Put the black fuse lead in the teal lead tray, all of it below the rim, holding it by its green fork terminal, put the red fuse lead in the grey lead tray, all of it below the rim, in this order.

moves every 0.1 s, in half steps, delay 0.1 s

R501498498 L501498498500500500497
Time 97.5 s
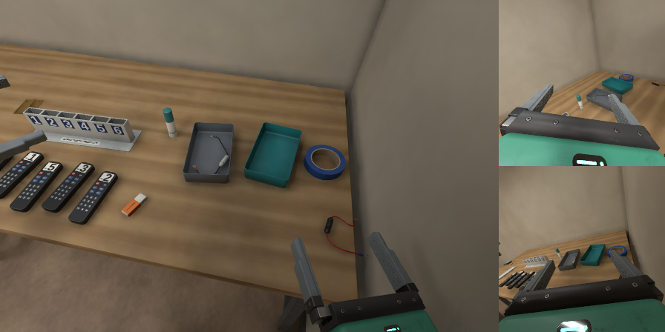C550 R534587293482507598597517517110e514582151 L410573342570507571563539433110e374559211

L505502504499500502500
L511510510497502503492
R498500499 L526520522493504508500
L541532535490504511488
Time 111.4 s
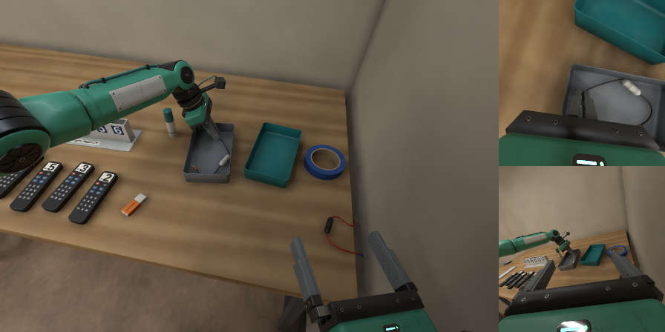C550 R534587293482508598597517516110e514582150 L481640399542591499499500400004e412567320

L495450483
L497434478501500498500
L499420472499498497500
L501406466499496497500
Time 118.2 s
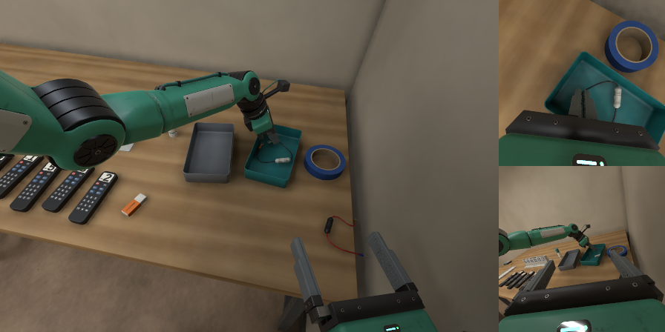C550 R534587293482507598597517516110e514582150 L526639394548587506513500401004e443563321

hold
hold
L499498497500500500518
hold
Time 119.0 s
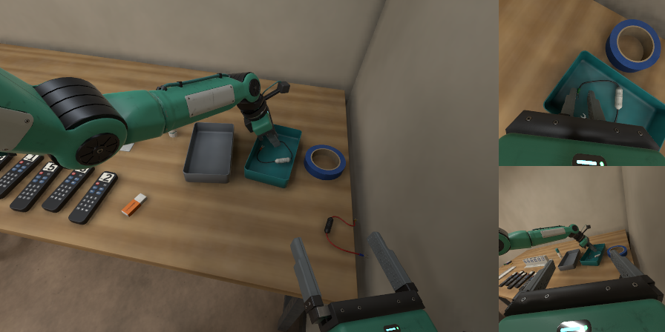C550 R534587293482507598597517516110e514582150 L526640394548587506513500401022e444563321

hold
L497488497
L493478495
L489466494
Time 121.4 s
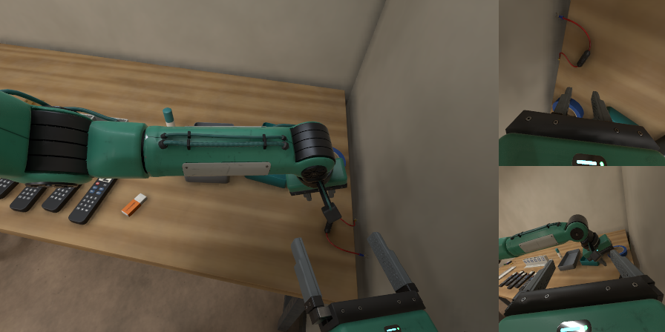C550 R534587293482507598597517516110e514582150 L546629337532592522405531508039e436568315

L517520457529552514500e523490506
L516518461526546511500
L514514467520540509500
L511508476514530507500
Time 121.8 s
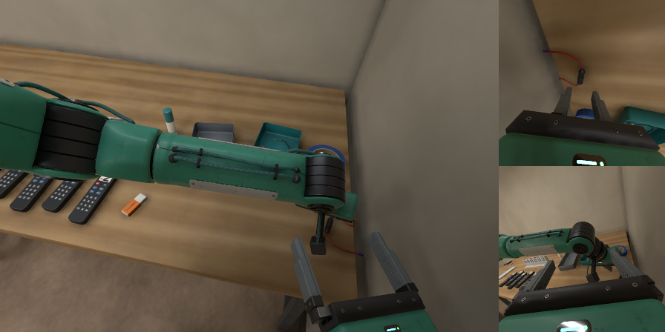C550 R534587293482507598597517516110e514582150 L551633329533590529414517548039e441567317

L505504485509520503500
L501504492506510502500
L499500497502502501500
hold
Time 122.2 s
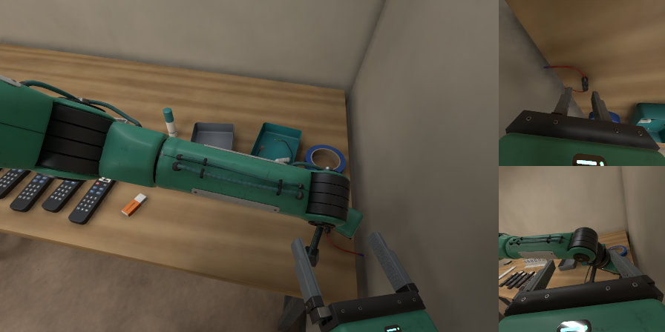C550 R534587293482507598597517516110e514582150 L552635326535589531422509563039e442566317

L498498499
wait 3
L498500499
hold
L498498499
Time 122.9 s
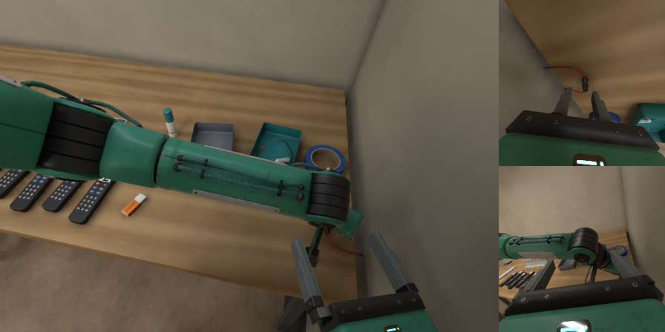C550 R534587293482507598597517516110e514582150 L552635326535589531422509562039e442566317

hold
hold
L498500499500500500493
hold
L499504502
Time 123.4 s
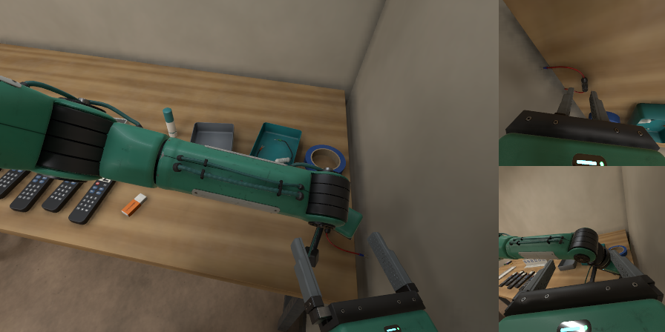C550 R534587293482507598597517516110e514582150 L552635326535589531422509562032e442566317

L501506504
L501506504
L501506504
L501508504
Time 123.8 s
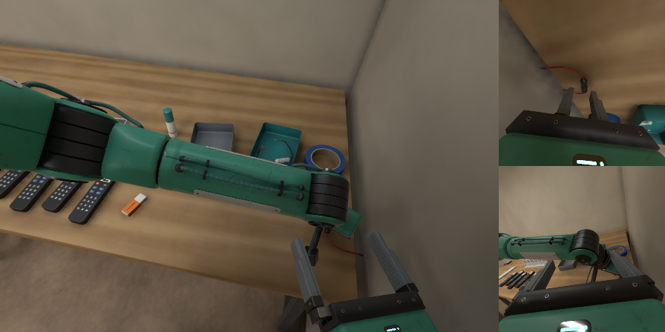C550 R534587293482507598597517516110e514582150 L553637327535589531422509562032e443566317

L501508504
L499506502
L499506502
L499508502
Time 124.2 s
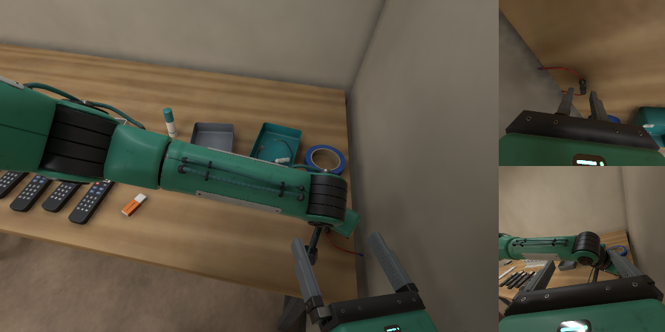C550 R534587293482507598597517516110e514582150 L553639328535589531422509562032e444566316

L501508503500502500500
L501508503
L499508502
L498506499
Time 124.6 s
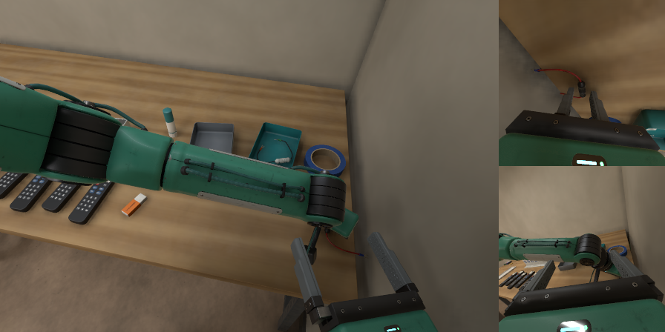C550 R534587293482507598597517516110e514582150 L553641329535589530423509563032e444566316

L499506497
L498506499
L498498499
hold
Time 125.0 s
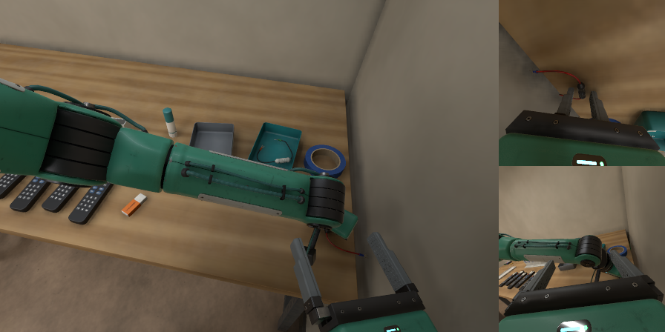C550 R534587292482507598597517516110e514582150 L553642329535589531423509563032e445566315

hold
hold
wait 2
L498496499
L498496499500500500468
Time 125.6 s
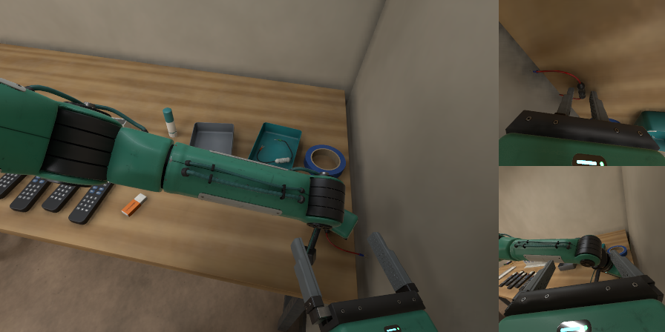C550 R534587293482507598597517516110e514582150 L553642329535589530423509563032e445566315

hold
hold
hold
hold
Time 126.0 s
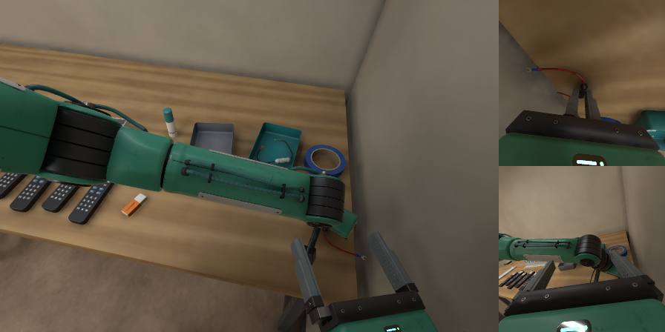C550 R534587293482507598597517516110e514582150 L553641329535589530423509563013e444566315

hold
hold
L499490497
L497480497
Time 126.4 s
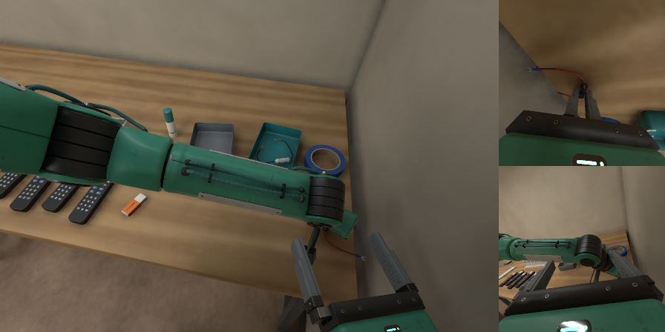C550 R534587293482507598597517516110e514582150 L553641329535589530423509563013e444566315

L492464497500498500500
L488450498
L482434504501498503500
L474422514501496503500
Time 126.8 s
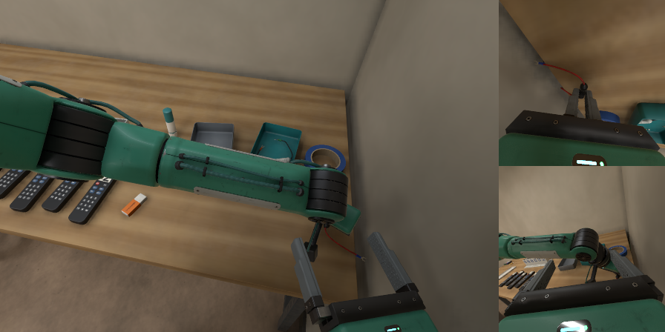C550 R534587293482507598597517516110e514582150 L552635328535589530422509562013e442566317

L464416523502496501500e466478541
L455418533502494501500
L440430543501494503500
L428446547501494503500
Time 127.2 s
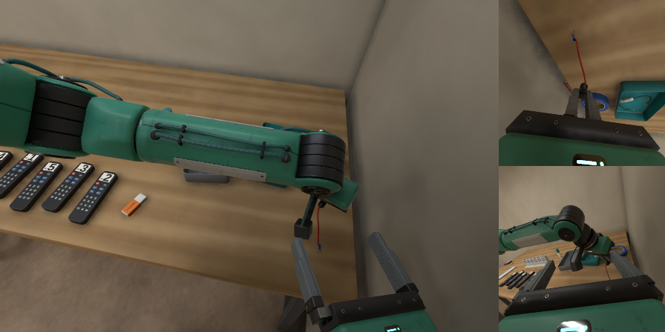C550 R534587293482507598597517517110e514582150 L543616334532589533420507559013e431561327

L417466554501494503500
L408480557501492503500e420476533
L404490557501492503500e415472530
L404492557502494501500e413468524
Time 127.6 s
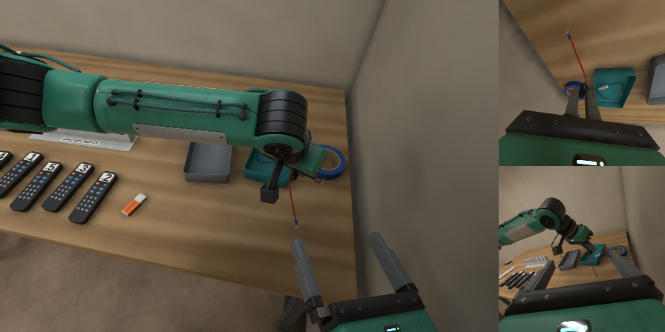C550 R534587293482507598597517517110e514583150 L525610346529589535417505555013e414556334

L402492557504494501500e414466521
L402492557503494503500e415462519
L402492555501494503500e420458516
L406492556501494503500
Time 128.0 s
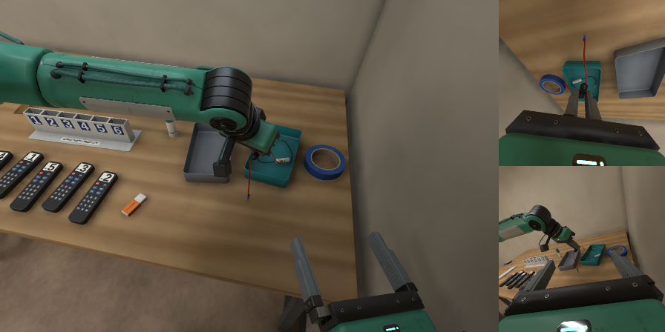C550 R534587293482507598597517517110e514582150 L507609356527589537415504552013e400550337

L409494555501492503500
L413496548501492503500
L420496546504494501500
L425498544504494501500
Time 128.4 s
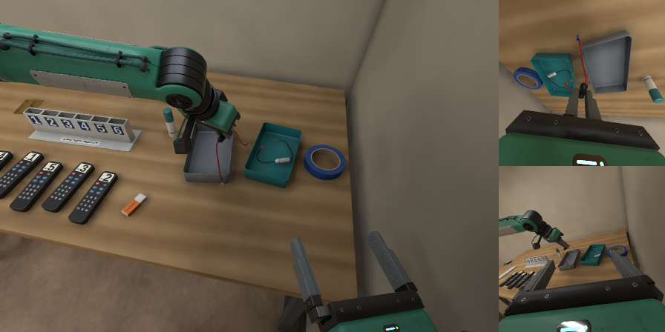C550 R534587293482507598597517517110e514582150 L486608369523589540412502547013e381539339

L434500536501494503500
L445500529501496503500
L461500520
L474498512502498501500e488480504
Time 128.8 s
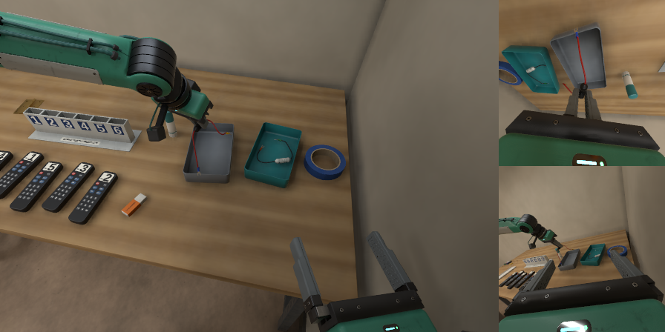C550 R534587293482507598597517516110e514582151 L474608377521589541411500545013e374533339

L488498504
hold
hold
hold
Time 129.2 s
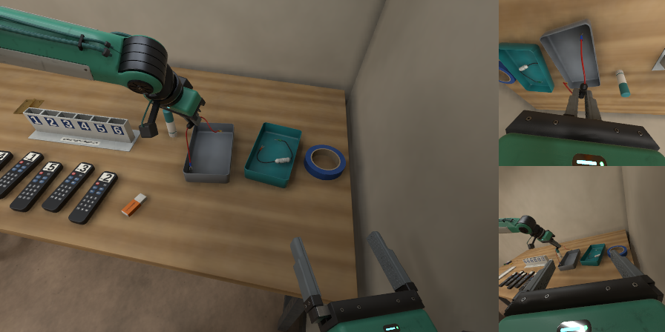C550 R534587293482507598597517516110e514582151 L470608379520588542410500544013e372530340

hold
hold
L501496496
hold
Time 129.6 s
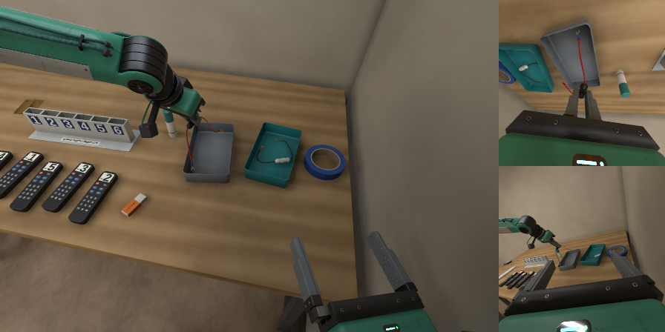C550 R534587293482508598597517516110e514582151 L470608379520588542410500544013e372530340

L501496496
hold
hold
hold
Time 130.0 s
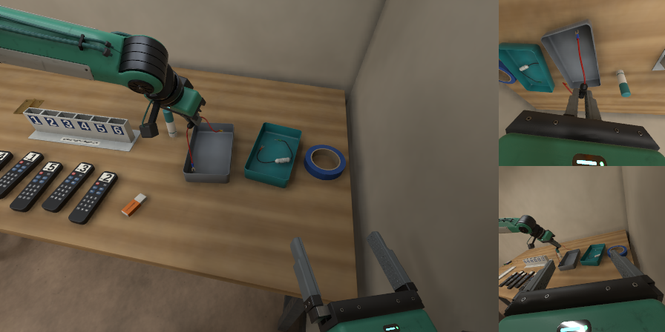C550 R534587293482507598597517516110e514582151 L471608379520588542410500544013e372530340

L500498500500498500500
L501498503500496500500
L500500506500494500500
L499504508500492500500
